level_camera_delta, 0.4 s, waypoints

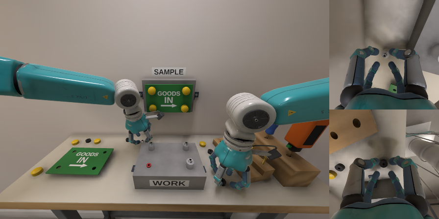R 177 316 209, 1 100 0, -83 0 -56, 34, tips 0 -23 123, 23 0 123, 0 24 123, -24 0 123. L -92 298 366, 8 96 28, 80 11 -59, 35, tips 0 24 123, 24 0 123, 0 -24 123, -24 0 123. Base. Head 0 25. Camera 348, 0 42 91, 100 0 0

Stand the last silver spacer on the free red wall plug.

R500500500500500500501i500500500m500500500r500500500 L497513505492500500501t500500500i500500500m500500500r500500500 B500500500 E500500
